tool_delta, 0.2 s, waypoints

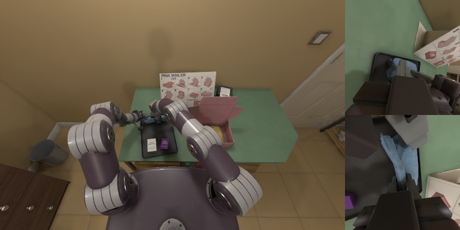R -106 817 540, -3 97 23, -15 -23 96, 26. L -198 794 561, 44 65 62, 77 -63 12, 0. Base. Head 0 54. Camera 1604, 0 81 58, 100 0 0

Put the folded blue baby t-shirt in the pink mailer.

R499500499500500500474 L500500500
